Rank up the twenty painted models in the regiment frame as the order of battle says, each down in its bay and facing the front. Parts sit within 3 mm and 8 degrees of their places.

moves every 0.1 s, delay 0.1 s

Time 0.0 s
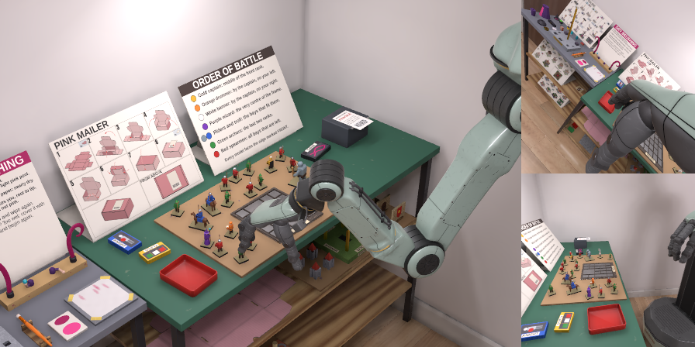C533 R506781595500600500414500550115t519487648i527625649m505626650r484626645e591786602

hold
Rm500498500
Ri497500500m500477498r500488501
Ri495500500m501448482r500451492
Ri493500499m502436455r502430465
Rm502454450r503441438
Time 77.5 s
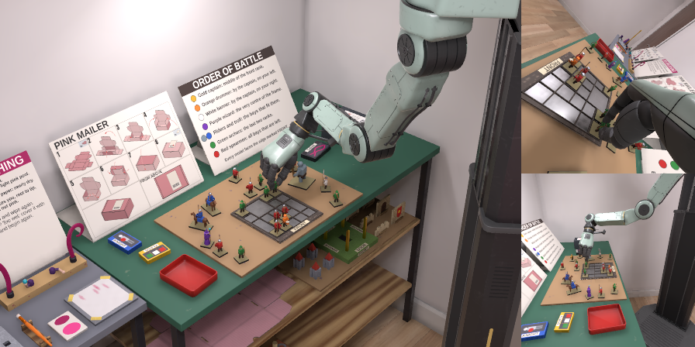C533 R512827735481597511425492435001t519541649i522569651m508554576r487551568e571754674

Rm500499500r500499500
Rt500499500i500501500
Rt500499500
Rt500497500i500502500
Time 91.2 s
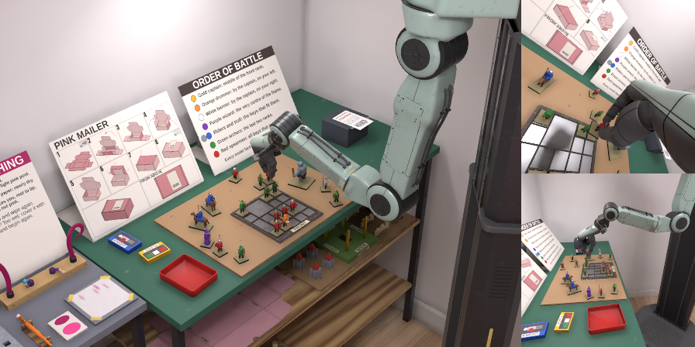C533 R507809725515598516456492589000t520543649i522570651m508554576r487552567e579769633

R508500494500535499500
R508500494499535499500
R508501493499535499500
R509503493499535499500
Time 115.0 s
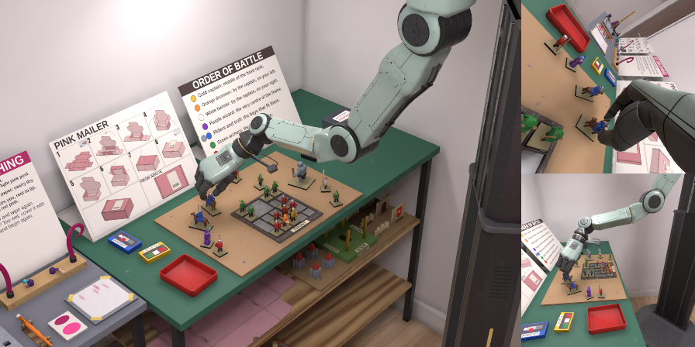C533 R464825717471591530417491445009t519536649i521576650m507552589r487548579e558745660

hold
hold
hold
Rt501503500i500499500
Rt500506500i500496500
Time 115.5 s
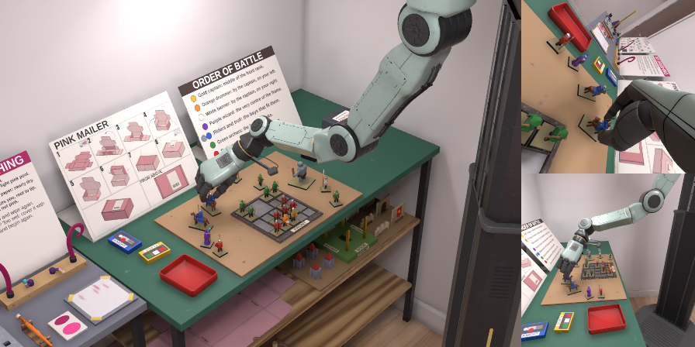C533 R465826717471591530417491445009t519536649i521576650m507552589r487548579e557744660

Rt500506500
Rt500506500i500496500
Rt500505500i500496500
Rt500501499i500499500
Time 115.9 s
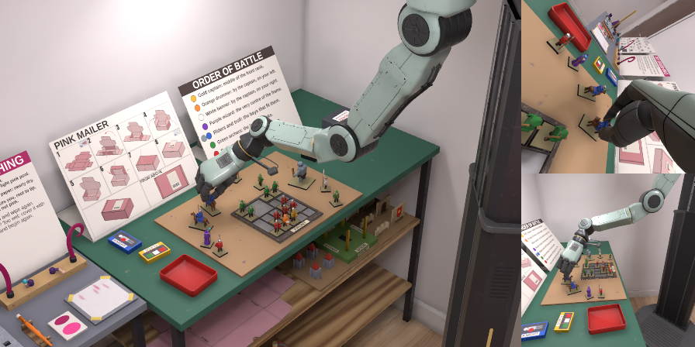C533 R465826717471591530417491445001t519542649i521573650m507552589r487548579e557744660

Rt501505498i501495498m500500499r500500499
Rt501510496i502490496m501500496r500500496
R500499500t501513496i502488496
R501491499m500500496r500500496
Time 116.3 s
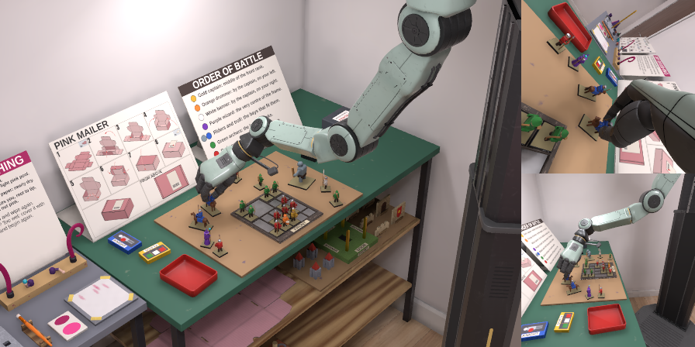C533 R465826717471591530417491445000t520543648i522571650m508552587r487549577e557744660

R504483497m500500496r500500497
R512475494500498500500m500500496r500500497
R518469491m500500496r500500497
R524469487500497500500m500500496r500501497
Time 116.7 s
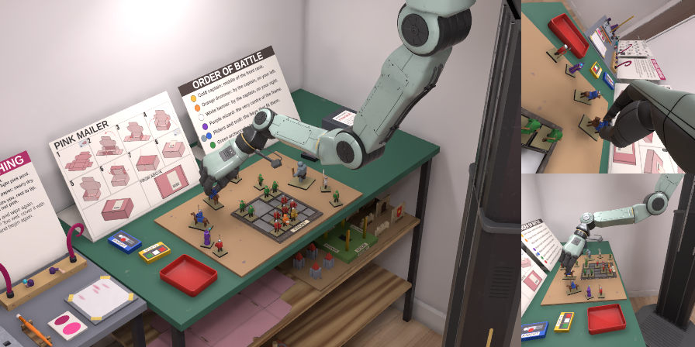C533 R468817715470591529418491444000t519543648i522571650m508552582r487549573e561747657

R533474483500496500500
R540481479500496500500t502512496m500500497r500501497
R544491476500495500500
R544498476499495500500m500501497r500501498
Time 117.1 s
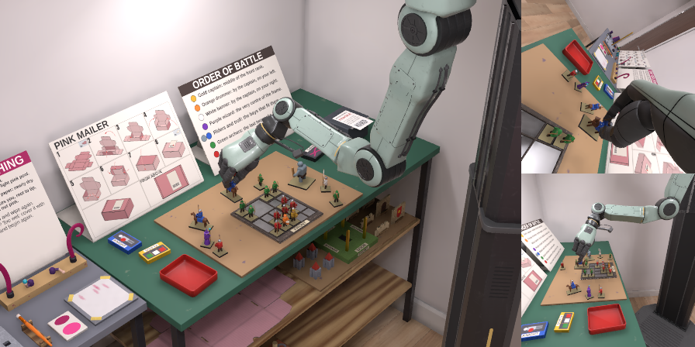C533 R483807707468591528421491439000t519544648i522571650m508553578r487550569e573753646

R542502478499495499500
R537505481500495499500r499502499
R527512486
R516520491499498500500
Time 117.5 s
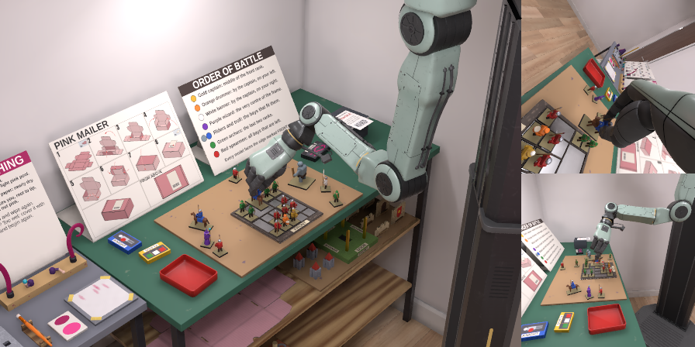C533 R500808697467591526425491434000t520544648i522571650m508554576r486551568e583756634

R507528496
R502529499500500499500
R500522500
R500513500
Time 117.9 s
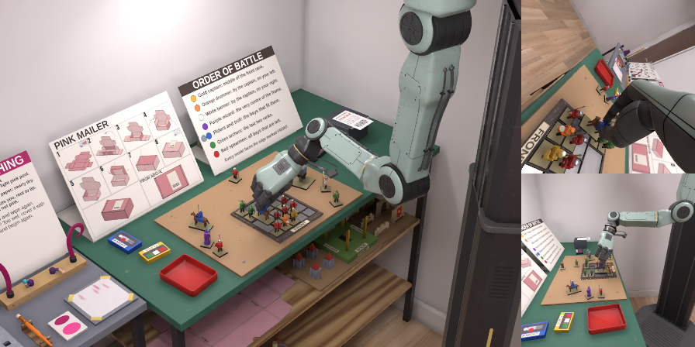C533 R503820696467591525426491433000t520544648i522571650m508554576r486552567e585757632

R500505500
hold
hold
hold
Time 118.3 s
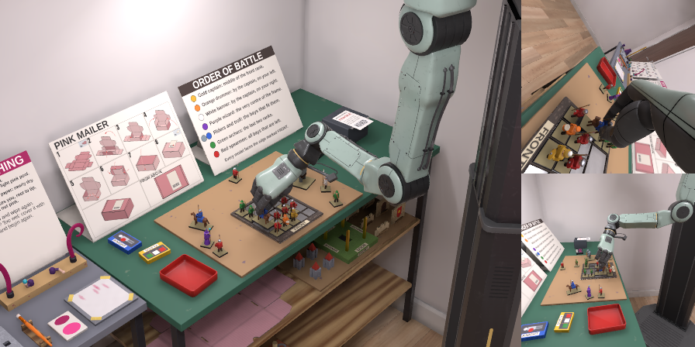C533 R503822696467591525426492433000t520544648i522571650m508554576r486552567e585756632

R501502500
R502505500
R501506500
R500506500
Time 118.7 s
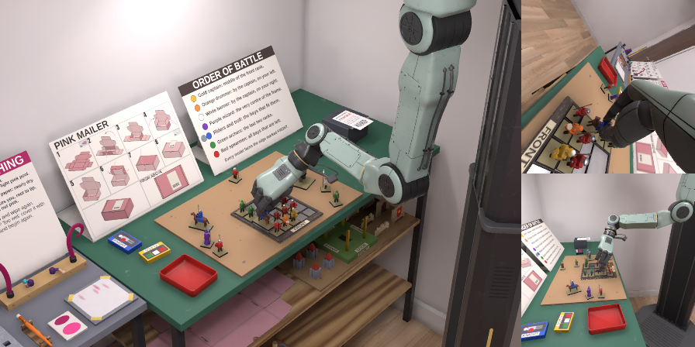C533 R503824696467591525426492433000t520544648i522571650m508554576r486552567e585756632

hold
hold
hold
Rt501508497i501491497
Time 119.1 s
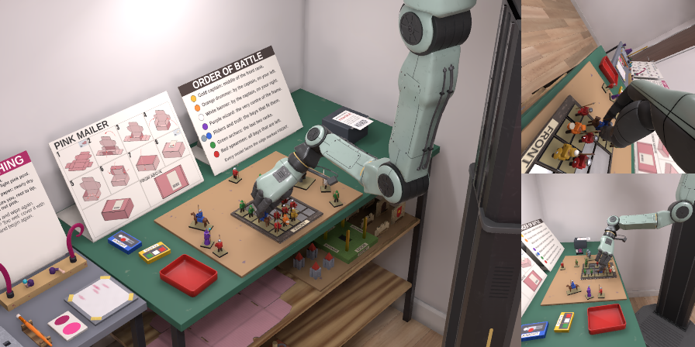C533 R503825696467591525426492433000t520544648i522571650m508554576r486552567e584756633

R500500500500499500500t500503499i500497499
Rt500499500i500501500
hold
Ri500501500
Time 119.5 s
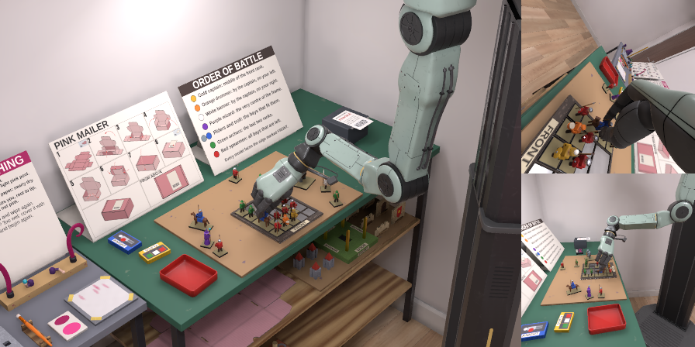C533 R503825696467591525427492433002t519542648i521572650m508554576r486552567e584756633

Rt500499500i500501500
R500498500i500501500
R500492500t500497500i499503500
R500484501i500502500
R500478505500505500500t501496500m500500502r500498504
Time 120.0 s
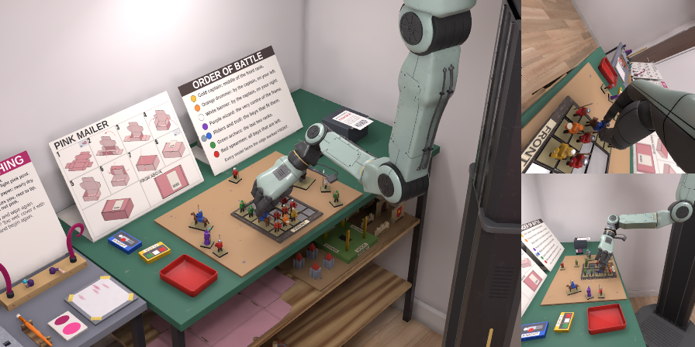C533 R503822696467591525427492433005t519540648i521575650m508554576r486552567e584756633

R499476511499511499500t500497500m500499509r500499506
R497484520498520498500i499501500m500500507r500499506
R496494530497529498500m500500504r501499506
R496499534496533499500m500498505r501499505
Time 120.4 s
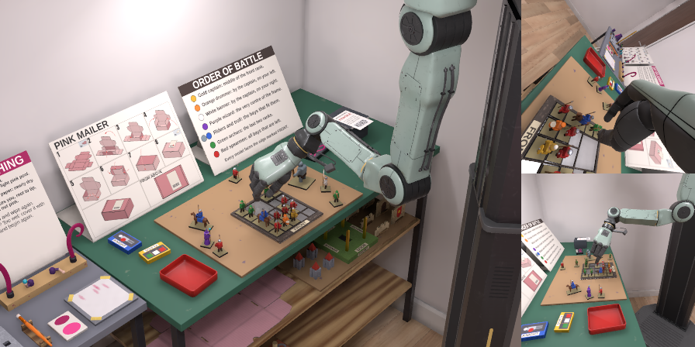C533 R503814703475592530413492452009t519537648i521576650m508553583r486550574e585757631

R495499535496534499500m500499506r500498505
R496499534497533499500r500499503
R496500533497531500500
R496500531497529500500m499501501
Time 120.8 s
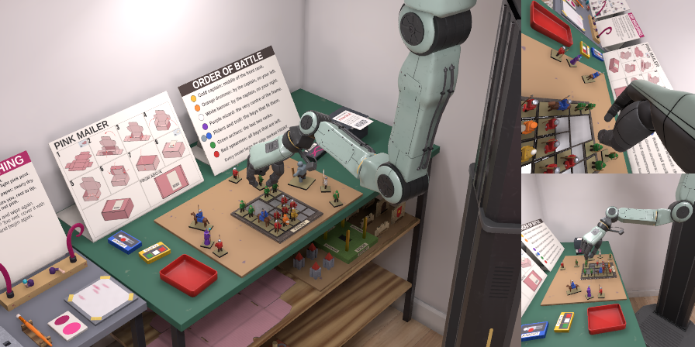C533 R502814718492595531400492500008t519537648i521576650m508552589r486548579e584756633

R497499530498528501500
R497500529498527501500
R497500529498527501500
R497501529498527501500
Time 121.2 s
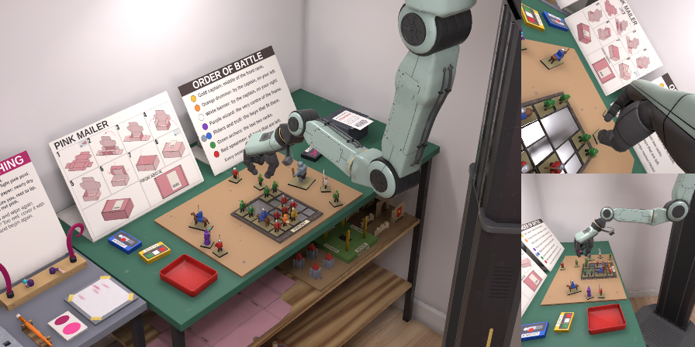C533 R502814731504596527409492541009t519537648i521576650m508552589r487548579e580756637

R497503529498526501500
R497509528498525502500
R498515524499522502500
R499516515500514501500
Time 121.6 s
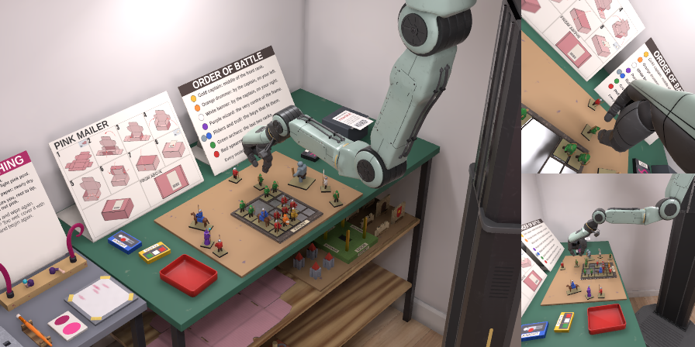C533 R501817744510597520432492573009t519537648i521576650m508552589r487548579e573753645

R500513506500506500500
R501507501500502500500
hold
R500500500
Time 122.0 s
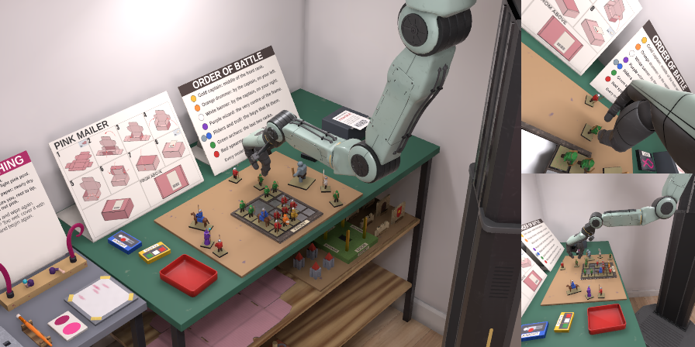C533 R501821746512598519439492579009t519537648i521576650m508552589r487548579e569752649

hold
hold
R500501500
R500504500
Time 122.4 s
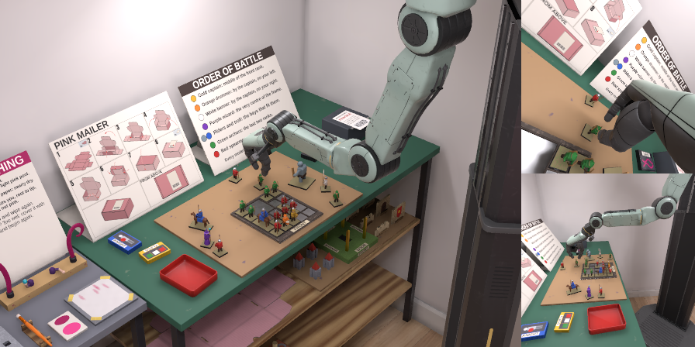C533 R501821746512598519439492579009t519537648i521576650m508552589r487548579e569752649

R499508500
R499512500
R500513500
R500510500
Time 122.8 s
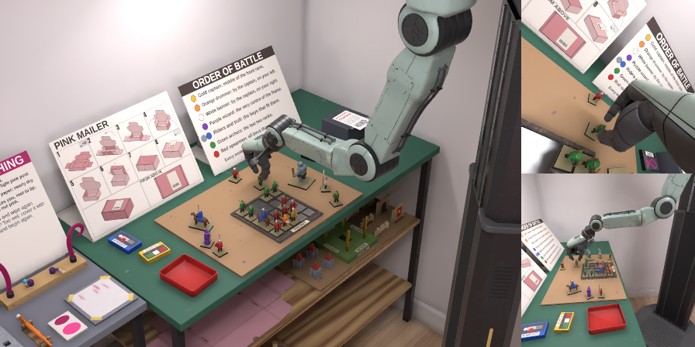C533 R500825746512598519439492579009t519537648i521576650m508552589r487548579e569751649

R500507500
hold
hold
hold
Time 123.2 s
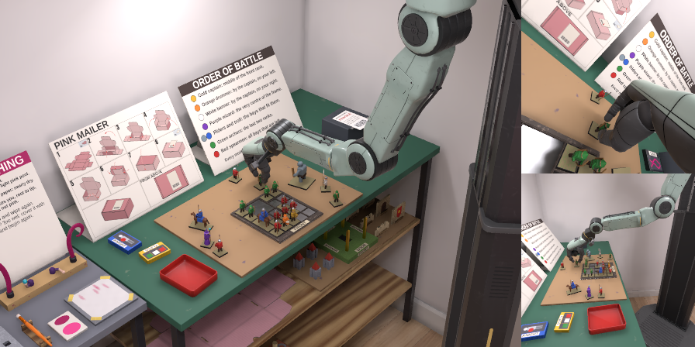C533 R500828747512598519439492579009t519537648i521576650m508552589r487548579e568751650

Rt500503500i500497500
Rt500504500i500496500
Ri500495500
Rt500504500i501495500
Ri501495500
